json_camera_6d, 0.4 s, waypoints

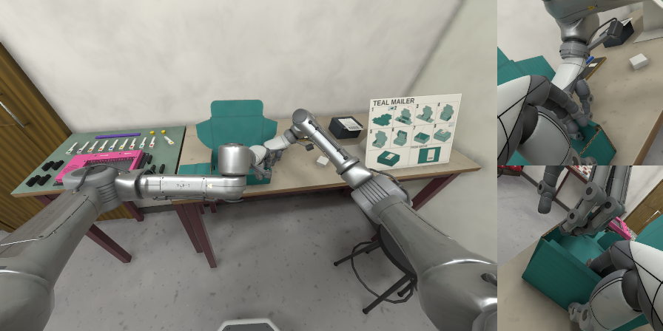R 79 3 776, -19 73 65, -97 -2 -26, 7, tips 18 46 131, 26 69 134, 6 69 134, -11 69 130. L 55 19 660, 18 57 80, -38 79 -48, 40, tips 14 -22 134, 25 -79 136, 7 -79 136, -11 -80 131. Base. Camera 1423, 0 -73 -69
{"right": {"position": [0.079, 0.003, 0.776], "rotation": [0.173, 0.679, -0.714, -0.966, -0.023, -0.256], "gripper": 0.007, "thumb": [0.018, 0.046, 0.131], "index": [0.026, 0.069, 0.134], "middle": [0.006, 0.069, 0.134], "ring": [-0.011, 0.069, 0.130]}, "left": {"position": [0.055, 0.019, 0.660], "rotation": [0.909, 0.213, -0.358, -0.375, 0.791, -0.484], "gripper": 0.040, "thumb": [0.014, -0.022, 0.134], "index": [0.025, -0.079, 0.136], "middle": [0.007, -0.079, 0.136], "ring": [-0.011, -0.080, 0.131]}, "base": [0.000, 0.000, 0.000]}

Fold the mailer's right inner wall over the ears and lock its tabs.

{"right": {"position": [0.079, 0.006, 0.778], "rotation": [0.173, 0.690, -0.703, -0.973, 0.010, -0.229], "gripper": 0.000, "thumb": [0.012, 0.069, 0.120], "index": [0.023, 0.050, 0.126], "middle": [0.006, 0.059, 0.130], "ring": [-0.011, 0.065, 0.129]}, "left": {"position": [0.057, 0.016, 0.662], "rotation": [0.917, 0.203, -0.344, -0.359, 0.798, -0.484], "gripper": 0.040, "thumb": [0.014, -0.022, 0.133], "index": [0.025, -0.079, 0.136], "middle": [0.006, -0.079, 0.136], "ring": [-0.011, -0.080, 0.131]}, "base": [0.000, 0.000, 0.000]}
